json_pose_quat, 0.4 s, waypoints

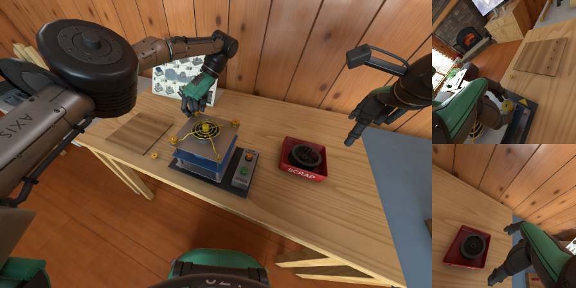R 438 -322 228, 0 0 -100, 82 -57 0, 96, tips 15 -12 123, 23 106 124, 6 106 126, -10 40 66, -22 39 60. L 573 111 164, 1 0 -100, 58 -82 1, 30, tips 15 -24 124, 24 -69 125, 6 -69 125, -10 -40 66, -21 -39 59. Base. Head 4 41. Camera 143 6 481, 65 5 -75, 7 -100 -1
{"right": {"position": [0.438, -0.322, 0.228], "rotation": [0.000, 0.886, 0.464, -0.002], "gripper": 0.096, "thumb": [0.015, -0.012, 0.123], "index": [0.023, 0.106, 0.124], "middle": [0.006, 0.106, 0.126], "ring": [-0.010, 0.040, 0.066], "little": [-0.022, 0.039, 0.060]}, "left": {"position": [0.573, 0.111, 0.164], "rotation": [0.003, 0.953, 0.302, 0.004], "gripper": 0.030, "thumb": [0.015, -0.024, 0.124], "index": [0.024, -0.069, 0.125], "middle": [0.006, -0.069, 0.125], "ring": [-0.010, -0.040, 0.066], "little": [-0.021, -0.039, 0.059]}, "base": [0.000, 0.000, 0.000], "head": [0.070, 0.717]}

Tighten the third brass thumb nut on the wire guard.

{"right": {"middle": [0.006, 0.107, 0.125], "little": [-0.021, 0.039, 0.060]}, "left": {"position": [0.574, 0.110, 0.164], "rotation": [0.003, 0.957, 0.289, 0.004], "gripper": 0.017, "thumb": [0.015, -0.028, 0.124], "index": [0.024, -0.061, 0.125], "middle": [0.006, -0.061, 0.125], "little": [-0.022, -0.039, 0.059]}}
